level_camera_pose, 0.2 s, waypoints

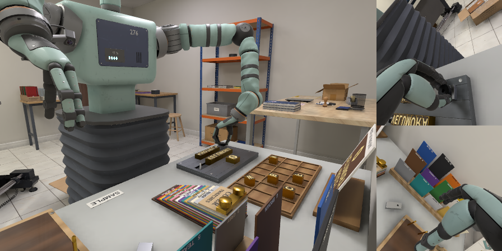R -181 53 298, 0 100 0, 76 0 -65, 81, tips 13 -10 103, 18 89 104, 3 90 105. L 144 264 846, 0 100 -1, 99 0 -13, 17, tips 13 -25 104, 20 -54 105, 6 -55 105. Base. Camera 303, 0 22 98, 100 0 0
R455513324500600500576500435081t500500500i500500500m500500500 L536566462500600499599500487017t500500500i500500500m500500500 B500500500

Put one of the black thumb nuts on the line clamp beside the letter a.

L536566461500600500585500447002t499484495i499505499m499508497
